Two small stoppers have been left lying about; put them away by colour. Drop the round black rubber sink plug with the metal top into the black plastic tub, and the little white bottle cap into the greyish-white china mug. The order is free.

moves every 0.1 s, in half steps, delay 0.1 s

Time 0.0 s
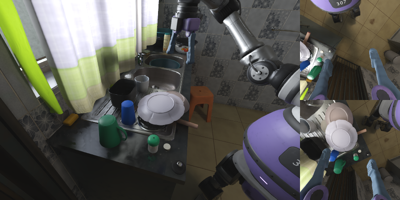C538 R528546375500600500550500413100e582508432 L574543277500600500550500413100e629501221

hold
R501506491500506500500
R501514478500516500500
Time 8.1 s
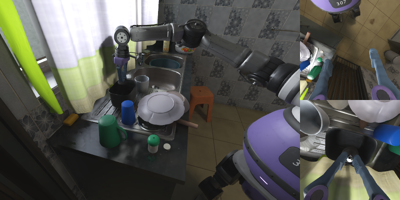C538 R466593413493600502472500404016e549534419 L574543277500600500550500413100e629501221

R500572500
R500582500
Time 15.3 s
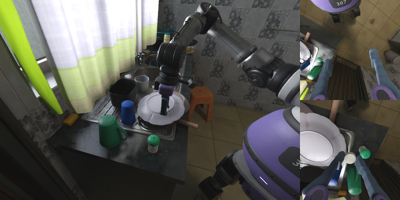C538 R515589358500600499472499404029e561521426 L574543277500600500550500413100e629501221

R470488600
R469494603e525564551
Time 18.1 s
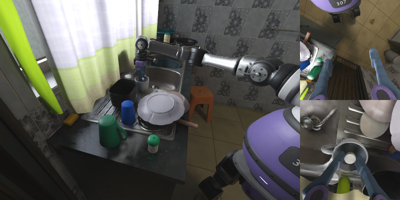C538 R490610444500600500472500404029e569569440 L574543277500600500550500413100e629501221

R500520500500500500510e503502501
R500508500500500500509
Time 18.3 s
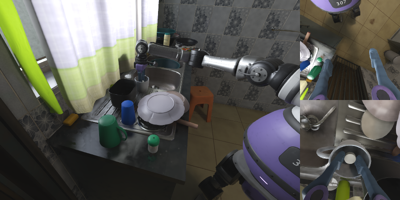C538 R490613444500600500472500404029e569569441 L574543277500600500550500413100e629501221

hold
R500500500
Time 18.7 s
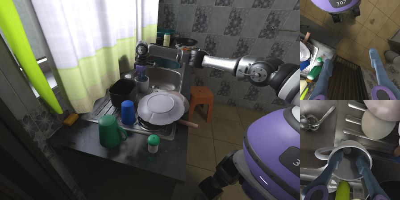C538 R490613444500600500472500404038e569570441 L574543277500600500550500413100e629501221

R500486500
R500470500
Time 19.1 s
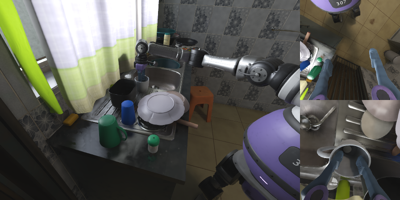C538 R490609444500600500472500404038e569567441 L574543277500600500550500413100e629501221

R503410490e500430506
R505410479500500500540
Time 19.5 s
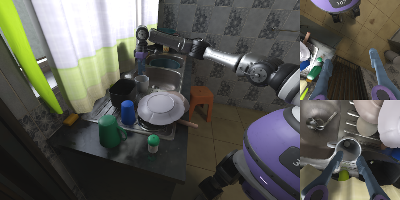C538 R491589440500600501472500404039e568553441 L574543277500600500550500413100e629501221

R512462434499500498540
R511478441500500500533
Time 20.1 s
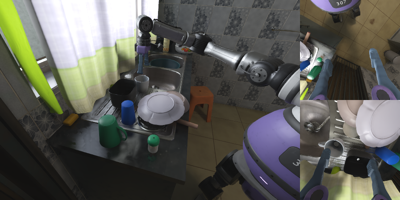C538 R494581425500600501472501404100e568549441 L574543277500600500550500413100e629501221

hold
hold
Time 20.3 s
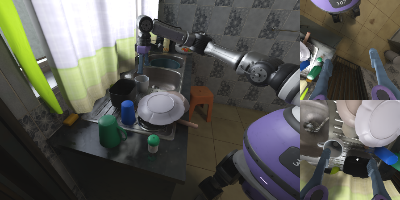C538 R494581424500600501472501404100e568549441 L574543277500600500550500413100e629501221

hold
hold
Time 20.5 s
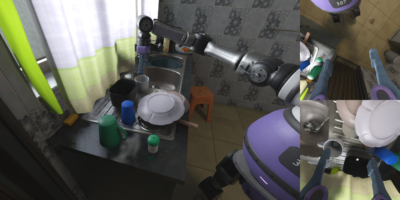C538 R494581424500600500472500404100e568549441 L574543277500600500550500413100e629501221

hold
hold
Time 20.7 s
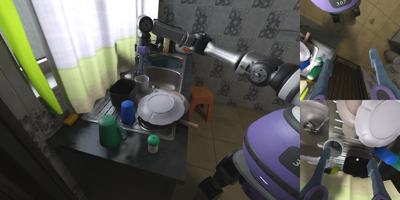C538 R494581424500600500472500404100e568549441 L574543277500600500550500413100e629501221

hold
hold
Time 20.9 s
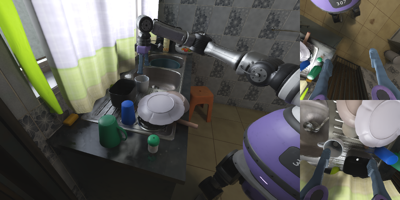C538 R494581424500600500472500404100e568549441 L574543277500600500550500413100e629501221

done
